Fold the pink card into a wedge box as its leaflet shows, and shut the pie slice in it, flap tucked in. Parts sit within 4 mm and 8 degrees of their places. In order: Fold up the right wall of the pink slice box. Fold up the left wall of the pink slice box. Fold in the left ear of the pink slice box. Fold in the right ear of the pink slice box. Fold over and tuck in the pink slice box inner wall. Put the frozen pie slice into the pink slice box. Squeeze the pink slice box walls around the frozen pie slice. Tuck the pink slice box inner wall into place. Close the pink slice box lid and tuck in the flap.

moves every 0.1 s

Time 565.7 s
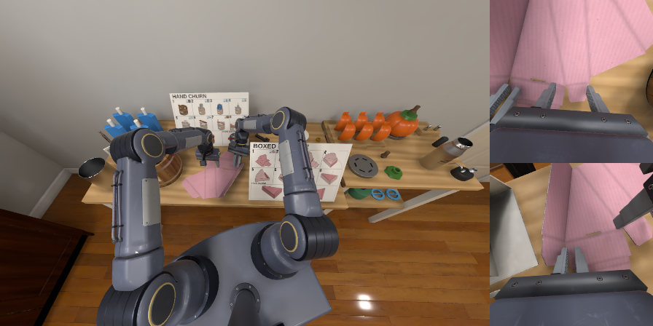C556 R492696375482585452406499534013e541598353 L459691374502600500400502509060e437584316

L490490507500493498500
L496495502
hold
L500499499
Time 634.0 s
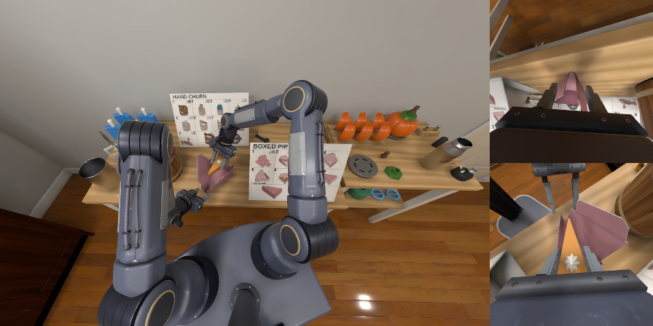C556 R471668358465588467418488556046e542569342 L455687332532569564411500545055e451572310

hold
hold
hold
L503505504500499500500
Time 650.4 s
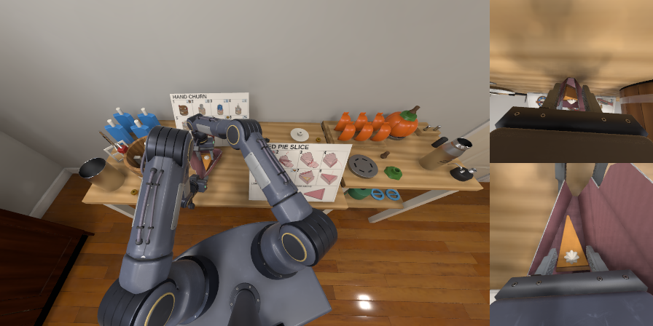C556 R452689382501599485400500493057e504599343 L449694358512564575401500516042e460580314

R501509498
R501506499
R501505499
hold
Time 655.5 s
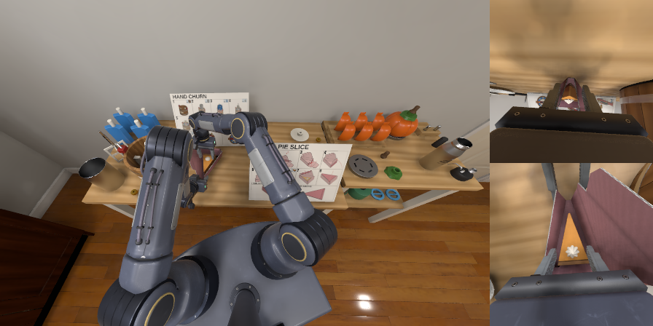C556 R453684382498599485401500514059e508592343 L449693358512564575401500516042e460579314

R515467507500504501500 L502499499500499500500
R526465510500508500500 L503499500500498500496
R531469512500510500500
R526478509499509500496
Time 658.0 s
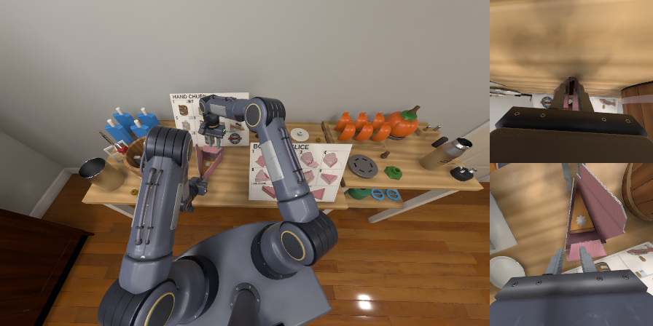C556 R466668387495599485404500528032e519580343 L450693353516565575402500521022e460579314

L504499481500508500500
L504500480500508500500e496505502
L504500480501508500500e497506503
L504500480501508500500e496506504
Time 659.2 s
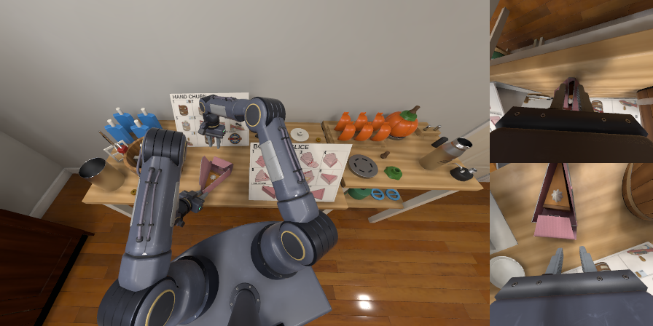C556 R466668387495599485404500528032e519580343 L454693335535565568411500546022e455583316

hold
hold
hold
L499500500
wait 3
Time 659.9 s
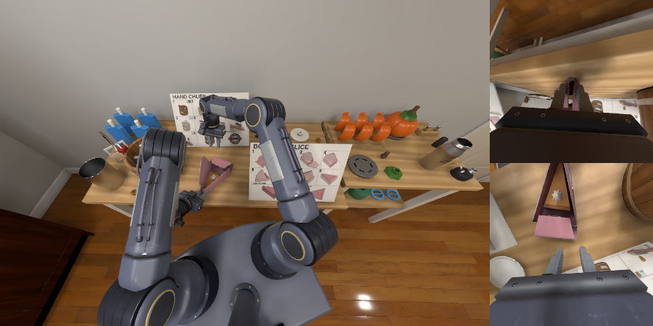C556 R466668387495599485404500528032e519580343 L454693335535564568411500546022e455583316

R501500497501495500512
R502501496502490500524
R503501495502486500500
R504501495502483501530
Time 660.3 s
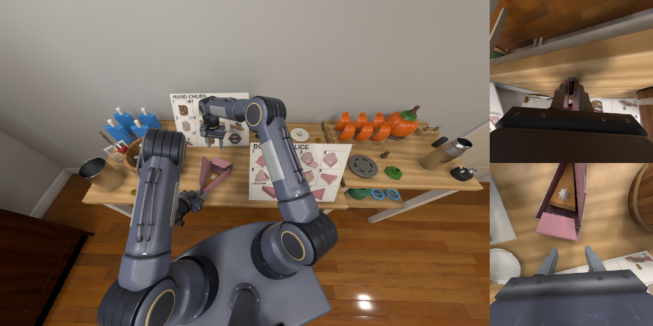C556 R467669386497599486401499513060e519579343 L454693335535564568411500546022e455583316

R505502494502482501500
R505502494502482501513
R504503493502481501500e506500502
R504502493502481501508
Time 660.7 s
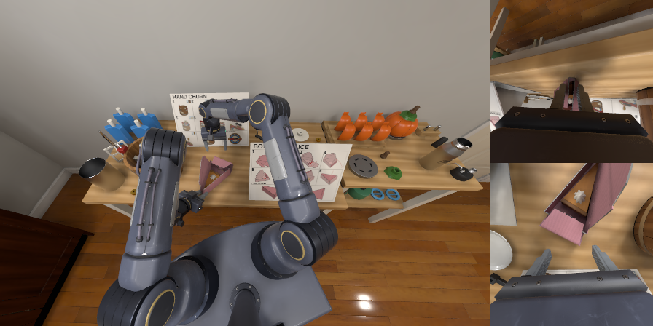C556 R468670384499599489401497486086e521578343 L454693335535564568411500546022e455583316

R504502494502482501500
R504502494502482501500
R504503494502482501500
R504502494502482501500
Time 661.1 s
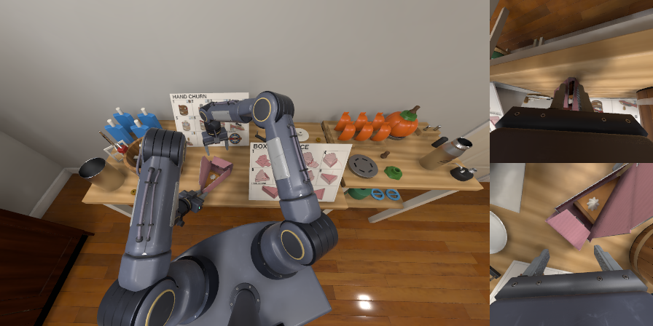C556 R470671382500600491408497460088e524576343 L454693335535564568411500546022e455583316

R504502494503482500500
R504502494503481501500
R504502494502481501500
R504502494502482501500
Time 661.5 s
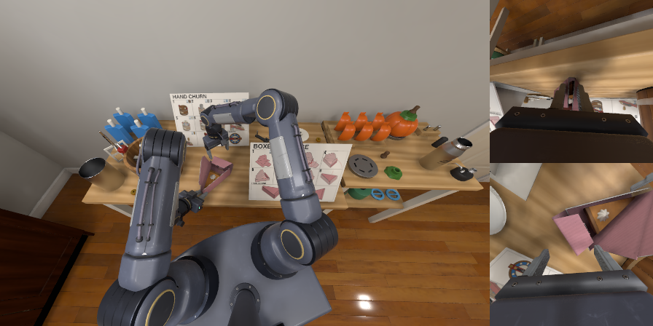C556 R472673380501600495422497437088e526575342 L454693335535564568411500546022e455583316

R504502494502482501500
R504502494502482501500
R505502494502482500500
R504503494502482500500
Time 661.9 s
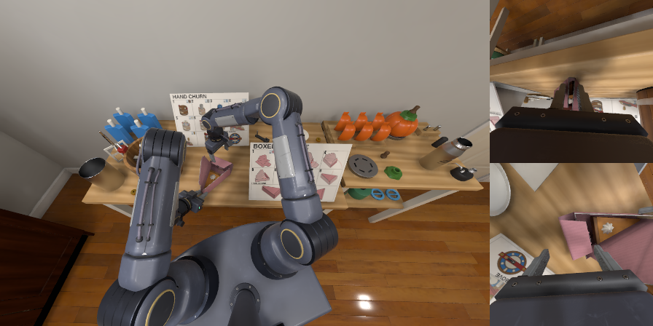C556 R473674377501600498442499419088e528573342 L454693335535564568411500546022e455583316

R503508493502483501500
R502514494502486501500
R501520495501492501500
R501523497500497500500e498515508
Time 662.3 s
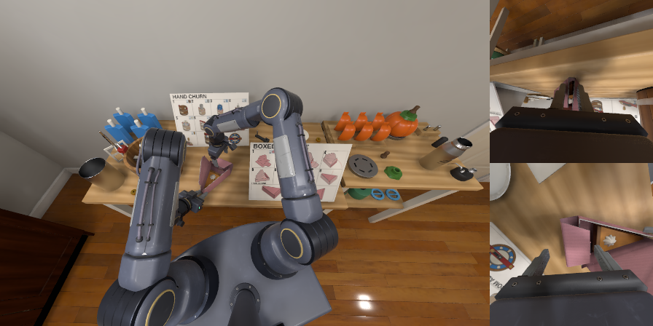C556 R474680376500600500456500410088e529575343 L454693335535564568411500546022e455583316

R500524498
R500521499
R500518499
R500514499
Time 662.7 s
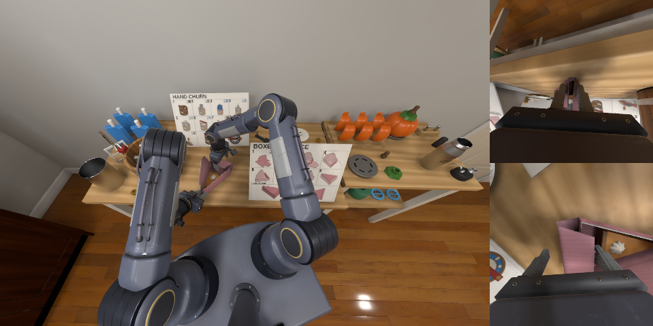C556 R474689375500600500456500410088e527581346 L454693335535565568411500546022e455583316

R499510498
R499508497
R498505494
R497502492
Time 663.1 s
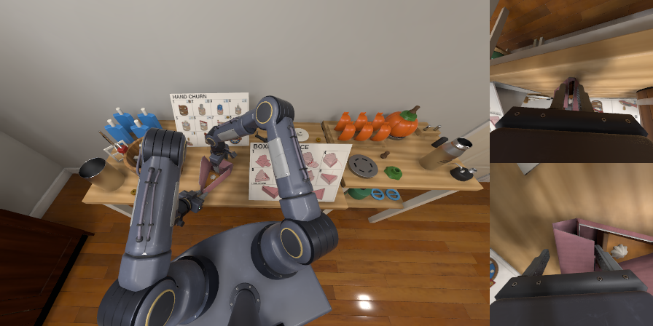C556 R473693374500600500456500410088e526583346 L454693335535565568411500546022e455583316

R497500492
R497499493
R498499495
R499498497
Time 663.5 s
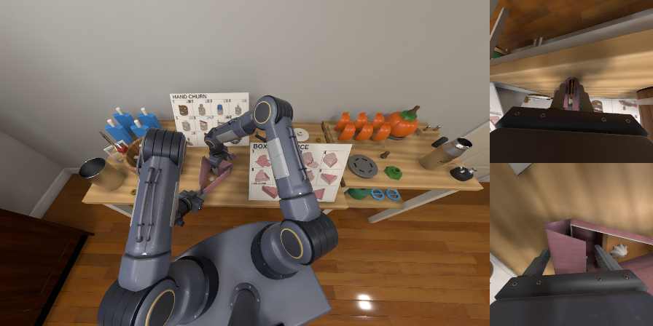C556 R472693372500600500456500410088e525582346 L454693335535564568411500546022e455583316

R502494501
R503488505
R503479506
R503472504499500501482
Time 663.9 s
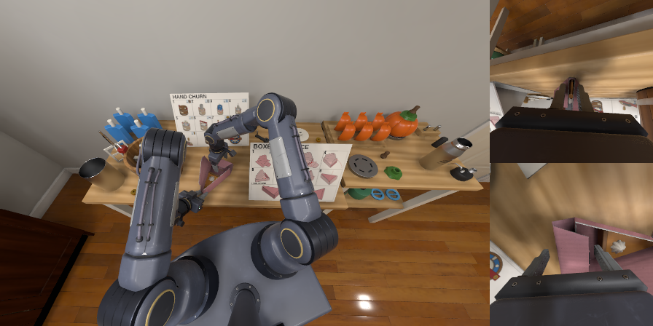C556 R473686374500600500456500410088e527580345 L454693335535564568411500546022e455583316

R502472502495500503500
R501478501490500505460
R503488504488500506460
R505497508488500506460
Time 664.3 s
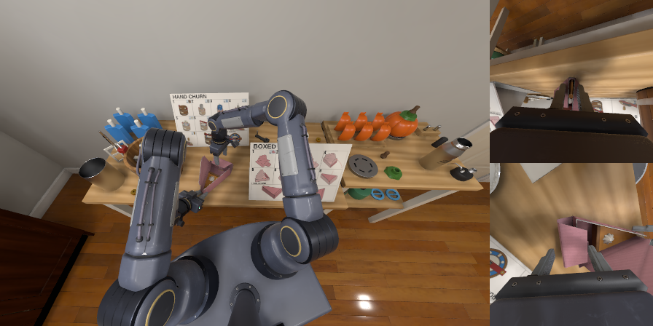C556 R474679376493599487457485411059e534579346 L453693335535564568411500546022e455583316

R505504508490500504472
R503506505494500503500
R501504501497500501500
hold
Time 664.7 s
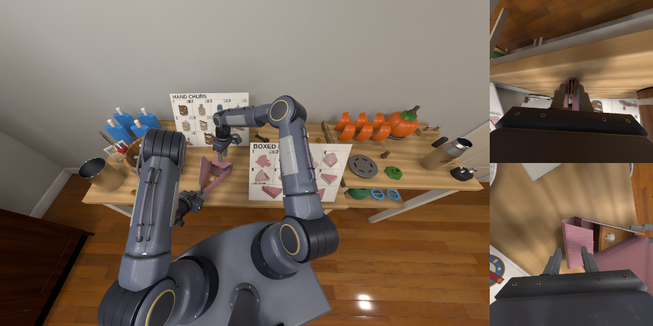C556 R475681378489597478457476413038e536585349 L453693335535565568411500546022e455583316

R500500499500500500500
R500499499
hold
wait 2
R499508498499500501500
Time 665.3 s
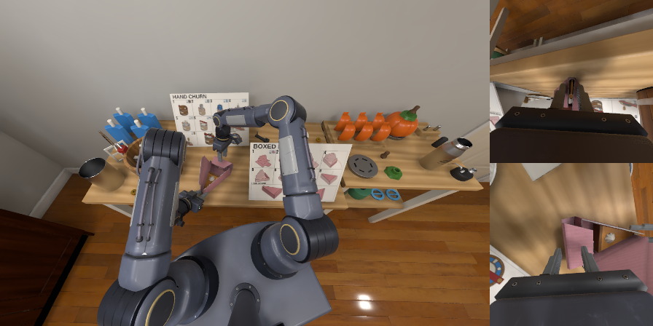C556 R475681378489597478457476413038e536585349 L453693335535565568411500546022e455583316

R498516497497500501500
R497514493
R495505489501500499500
R494500487506500498500
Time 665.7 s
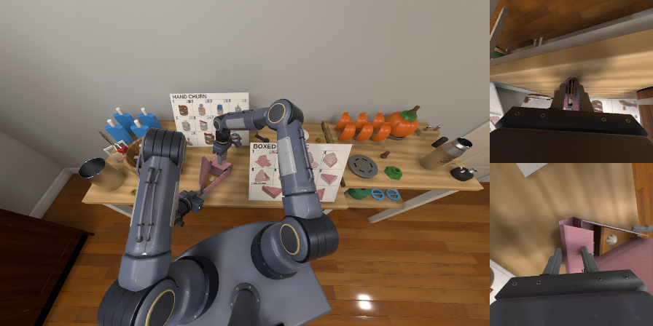C556 R474686375489596476457474413038e535588350 L453693335535565568411500546022e455583316

R495500488510500496500
R496502490512499495500
R496505490512499494500e483487491
R496510491510500494500
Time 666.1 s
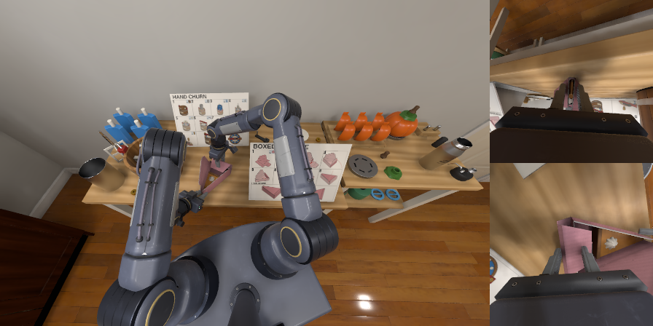C556 R472685373496600493457492410039e530580346 L453693335535565568411500546022e455583316

R496514491508500495497
R496518490506500496500
R496523489504499498500
R496527489503499499500
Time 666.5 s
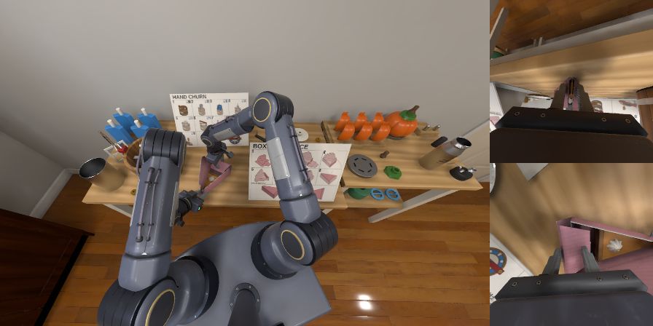C556 R471686373503600507456508411039e522576343 L453693336534565568411500545022e454584317

R496530489502499499495
R501513502506499497500
R504498506509500496500
R504495505507500497500
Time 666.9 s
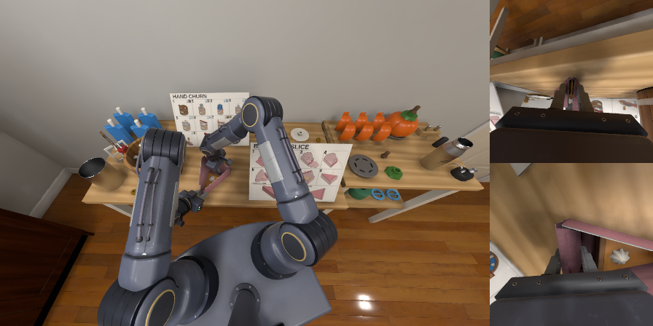C556 R472693371508599515457516411034e515578341 L454693336535564568411500546022e455583316

hold
R501498501
R501499500501500500480
R500499500
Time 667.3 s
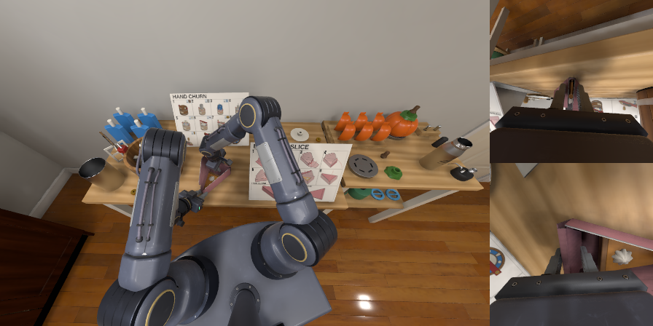C556 R472693372509598517457519412034e514577340 L454693336535564568411500546022e455583316

R500499499500500500500
hold
hold
L500499499500500500496
R501500500
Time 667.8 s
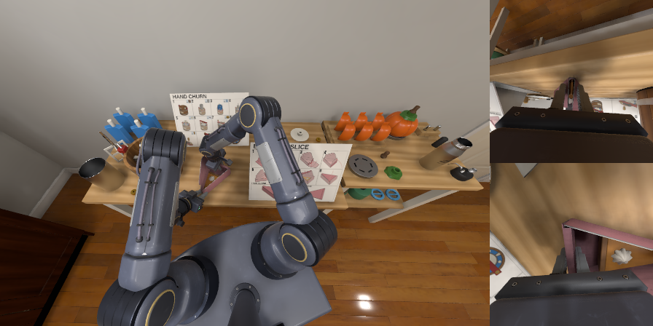C556 R472693372508598517457519412015e515577340 L454693336535565568411500546022e455583316

R501503500500500500500
R501506500498500501500
R501508500492500504500
R501508500487500506500
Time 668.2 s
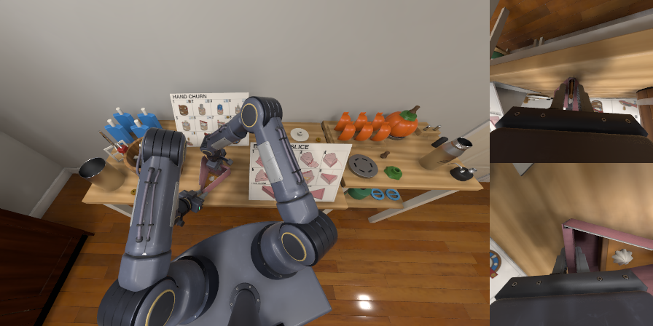C556 R472694372506599512456513411014e517579342 L454693336535565568411500546022e455583316

R501507500490500505500
R501505500495500503500
R500503499
hold
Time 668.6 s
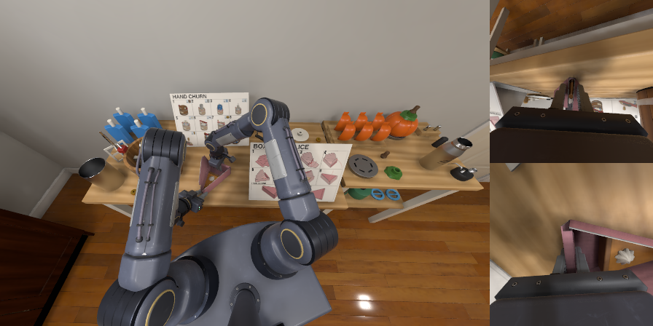C556 R472697372501600502456502410014e523584346 L454693336535565568411500546022e455583316

hold
hold
R500498499500499500508
R500497500500499500524
R500497500
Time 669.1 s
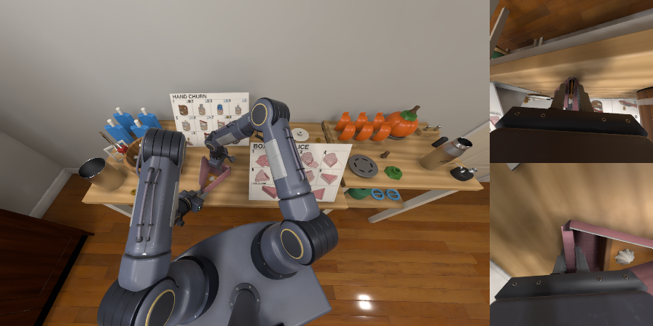C556 R472696372501600502457502410014e523584346 L454693335535565568411500546022e455583316

hold
hold
hold
hold
R500498499
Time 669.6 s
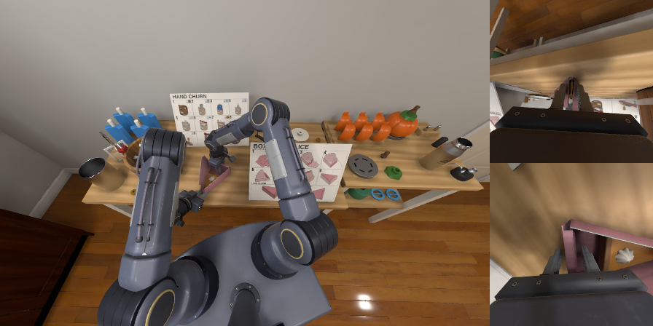C556 R472696372501600502457502410038e523583346 L454693335535565568411500546022e455583316

R500489499
R500478499500501500500
R501463499500503499500
R501455498499506499497
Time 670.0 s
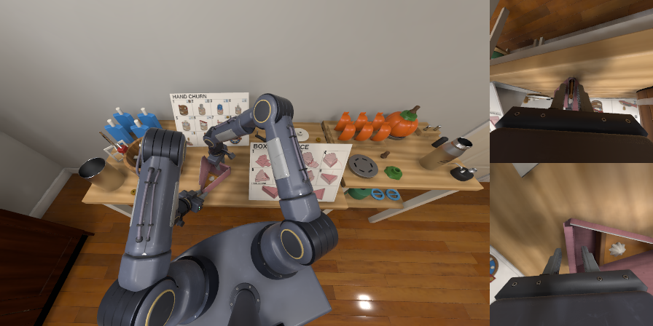C556 R472688372501600502455502411038e525578344 L454693335535565568411500546022e455583316

R502463497497511498500
R502478496496516497500
R502489495495519496500 L500500499
R502492494495519497500
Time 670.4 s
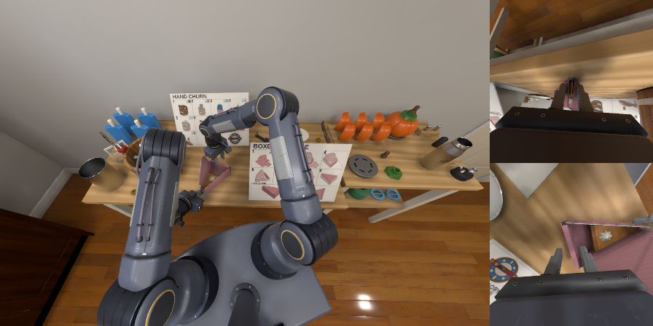C556 R473677371505600496438500422035e525572341 L454693335535565568411500546022e455583316

R502495493495519498500
R501497493495519498500
R499499492494519499500e500506504
R498499492494519499497e502506504
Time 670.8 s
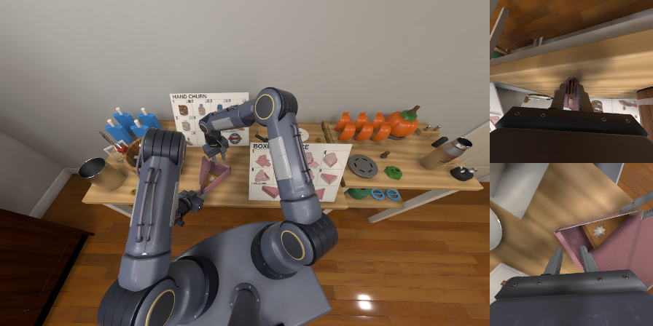C556 R473675368505599487418496442035e525573341 L454693335535564568411500546022e455583316

R499500492494519499500
R499499492494519499500
R499499492494519500500
R499499492495519500500
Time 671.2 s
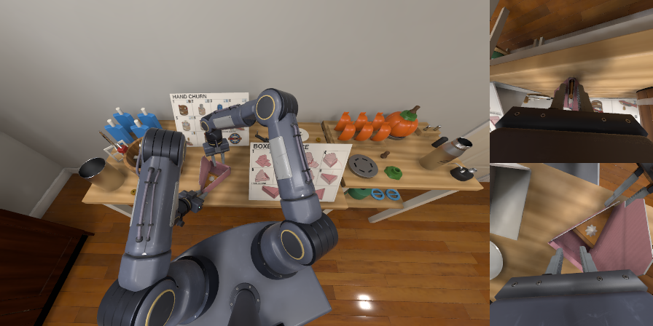C556 R472675365501597477406493467032e526574342 L454693335535564568411500546022e455583316

R499500492495519499500
R498500492494519499500
R498501491494519500500
R497502491495519501500
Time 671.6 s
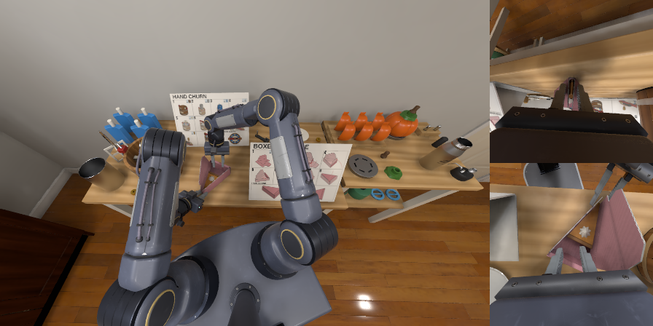C556 R471676362494595470400493495032e527574342 L454693335535564568411500546022e455583316

R495504490495519502500
R494507489495519503500
R493508489495519503500
R493508489495520503500
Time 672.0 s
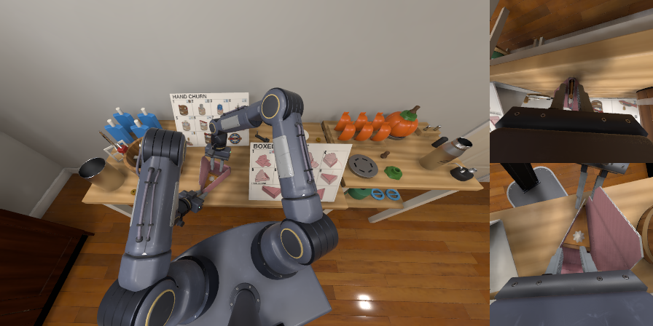C556 R469678358482593466403490523032e530575343 L453693335535564568411500546022e455583316

R493508489495520503500
R494508490495518503500
R496504493497511502500
hold
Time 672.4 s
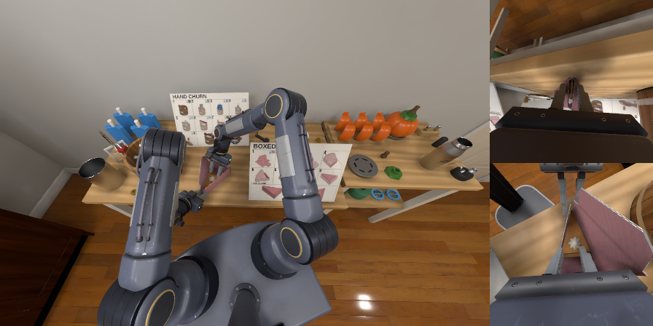C556 R466682355471589466412489546032e532575344 L453693335535564568411500546022e454583316

R499499499
hold
R500501499
R497505499499499498500
R494510499498499496500
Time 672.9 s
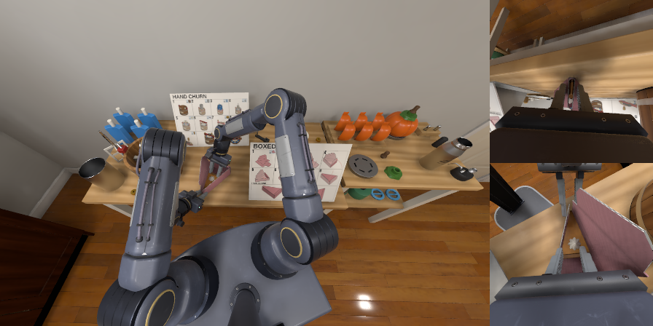C556 R466682355472590466412490546032e531576344 L453693335535565568411500546022e454583316

R493512499497498495500
R494512499497498494500
R496510500498499495500
R498507500499500497500
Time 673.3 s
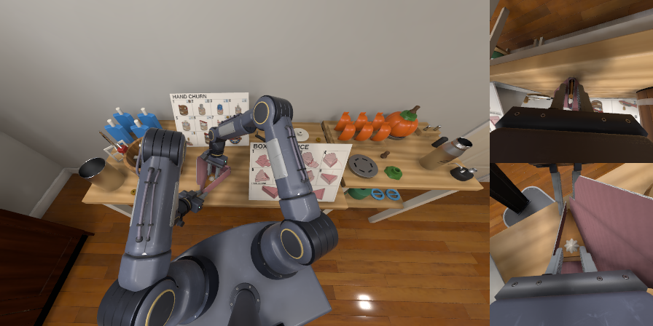C556 R463687355479590461410498544032e524581345 L454693335535564568411500546022e455583316

R499505499499500498500
R500503499
R501502501
R502500503
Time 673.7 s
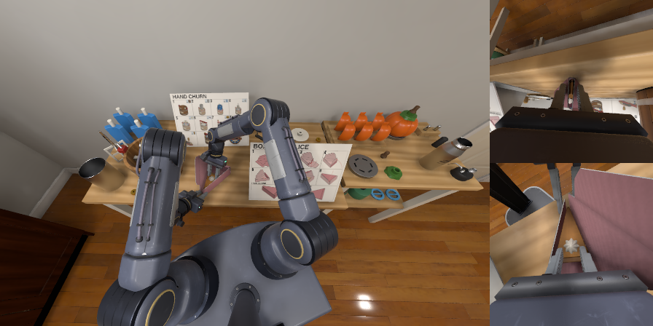C556 R463689355481590460410500544032e523583346 L453693335535565568411500546022e455583316

R503500505
R504500506
R505500508
R505500508
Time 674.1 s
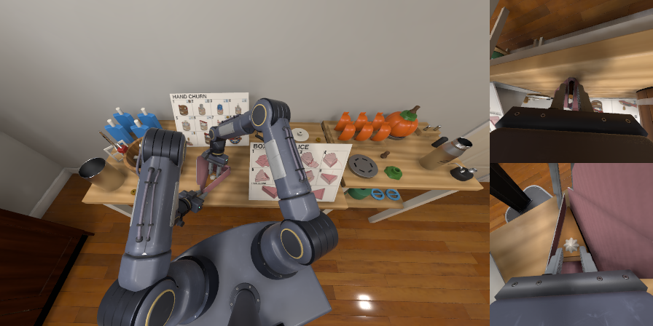C556 R465689358481590460410500544032e524584346 L453693335535564568411500546022e455583316

R504500507500499500500
R504500506
R503500505
R503500504
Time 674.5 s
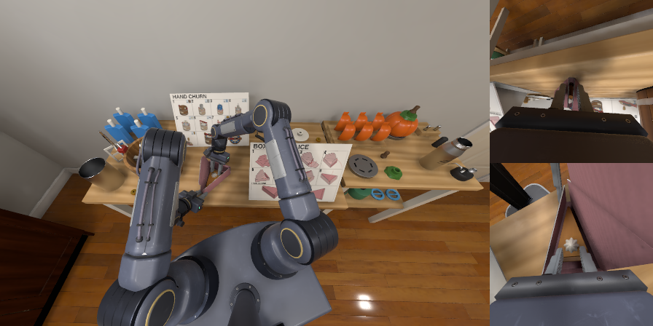C556 R466689361481590460410500544032e524585347 L453693335535565568411500546022e455583316

R502500502
R501499501
hold
hold
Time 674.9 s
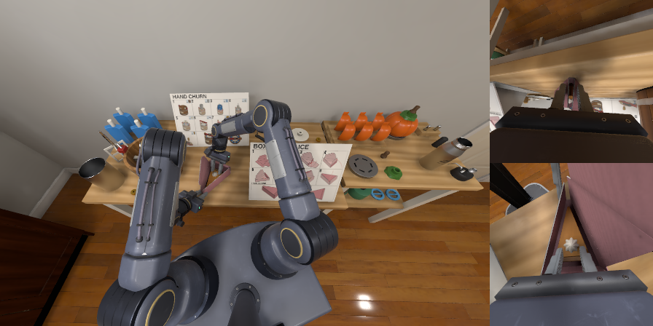C556 R467689362481590460410500544032e525586347 L453693335535565568411500546022e455583316

hold
R500496499 L500499499500500500510
R500493498 L500499499500500500506
R500489499
R501487502501500500497 L500499499500500500513
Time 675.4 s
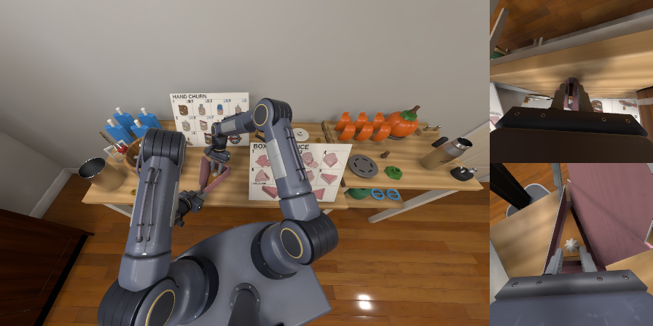C556 R467687362481590460410500544032e525584347 L453693335535565568411500546027e455583316

R502484505
R504481507e506494499 L500500499500500500512
R504478511500498499500e504497500
R503478516501496498500 L501499500500500500509
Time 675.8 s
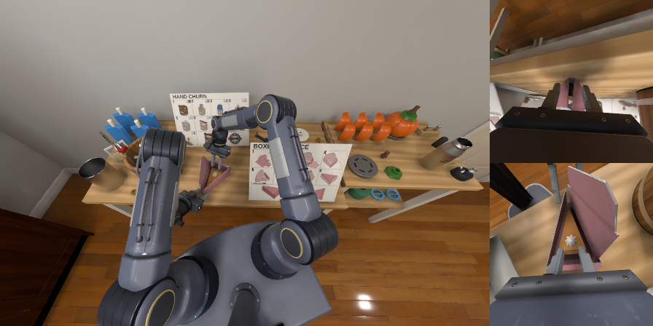C556 R468679365482590461410500543029e527581346 L453693335535565568411500546043e455583316

R501479522502494496500
R500482524503493495500 L500499498
R496486523504492495500 L497495494
R492489521504491495500 L494490489
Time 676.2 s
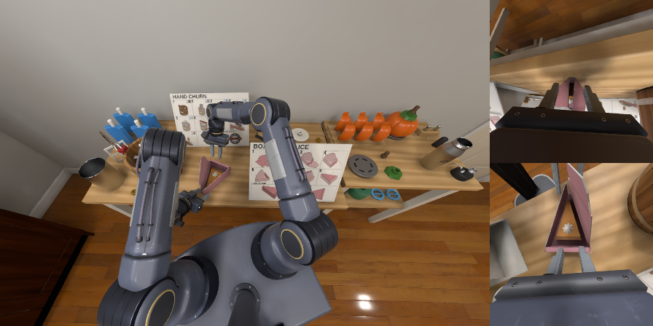C556 R468672375491592463406504534029e522583345 L453693335535565568411500546049e454583316

R488494516504490494500 L491484484500499499500
R486497513504490494500 L489482481499497499496e492486494
R482499509505491494500 L485481483497492497500e491482491
R481501506505491494500 L483482487495487495500
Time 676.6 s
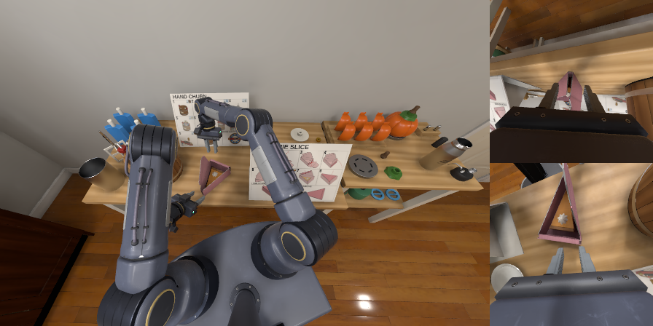C556 R462670381503595468403511521029e510591344 L448686328532565568409502541048e451577313

R483502502504492495500 L481485492494484494500
R486502500502494496500 L482486497494484494496
R492500499501497498500 L481484508493486495500
L480482518493489496496
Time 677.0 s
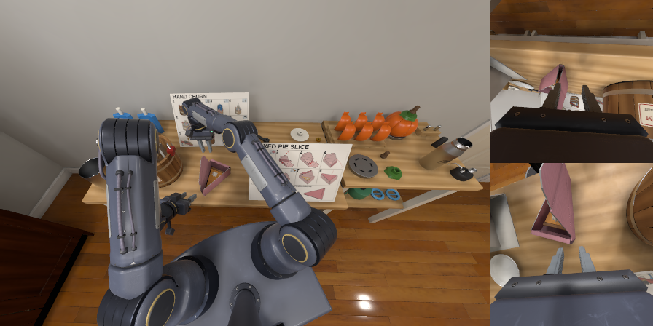C556 R456671382512595472402516513029e501599341 L441680327523569568403513519041e446565306

L483482525494493499500e499468473
L488485524496498500496e501479481
R501500499 L494490516498500501500e501488489
L498496505499500501496e500496496
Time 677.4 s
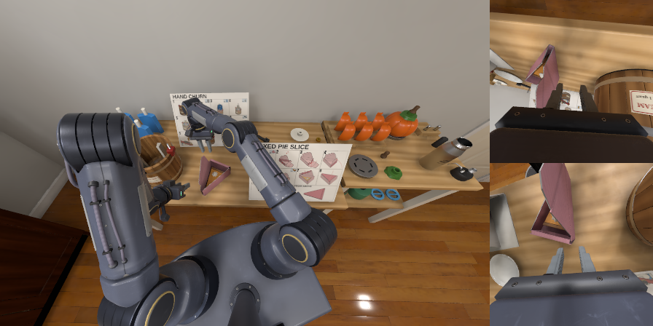C556 R456671382512595472402516513029e500599341 L435674336520573565402516513033e445555297

hold
hold
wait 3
L502500499
hold
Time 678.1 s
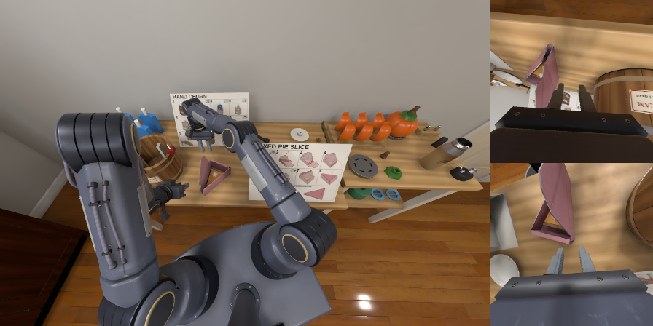C556 R456671382512595472402516513029e501599341 L435674337520574565402515513029e446555297

hold
hold
R502502491498499507500 L508489511501500505500
R504505483496500513500 L516479522501500509500
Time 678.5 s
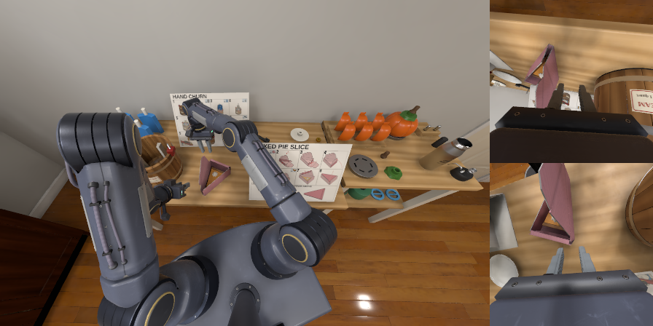C556 R456672381509595471402513512029e503597342 L436673338518574565402513513029e448554296

R505504477495500513500 L522473528502500511500
R502505474493500510500 L519474528501500510500
R498506473492500506500 L515475531e516488481
R497505475492501502500 L511476531e500490486
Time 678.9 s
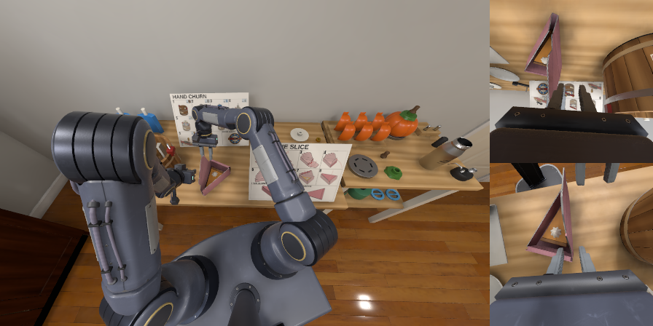C556 R456674371495592462401499512029e512589344 L444662351509575566401500513029e459547286

R498502484 L506484520e494494493
R500500493498500500500 L502493507e496498498
L500499500501500501500e499501501
R500500499500500500471 Le500501501
